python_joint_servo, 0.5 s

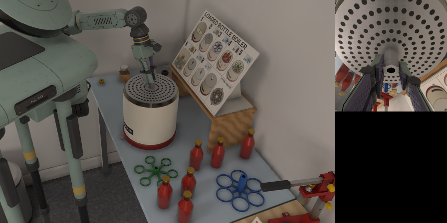R joints -62 109 58 123 49 86 19, 548 -118 1039, -1 -34 -94, 100 -1 -1, 24. Torso joints 610. Base. Camera -390 -830 1810, 65 43 -63, 59 -81 6
arm.servo_j([-1.082, 1.896, 1.009, 2.148, 0.854, 1.493, 0.332])
arm.gripper.move(0.024)
torso.move(0.610)
base.move(0.000, 0.000, 0.000)

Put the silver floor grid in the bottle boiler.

arm.servo_j([-1.091, 1.858, 1.069, 2.210, 0.914, 1.442, 0.328])
arm.gripper.move(0.015)
